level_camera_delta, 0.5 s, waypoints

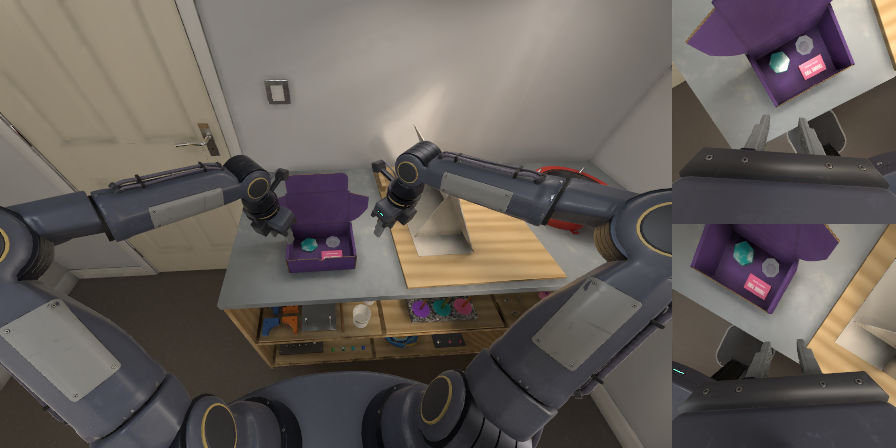R 127 494 432, -13 98 14, 76 1 64, 36. L -141 506 416, 11 98 19, 87 -1 -49, 40. Base. Head -4 48. Camera 717, 0 74 67, 100 0 0

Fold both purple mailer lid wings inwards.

R481484607502430502500 L443473597500578500496 B500500500
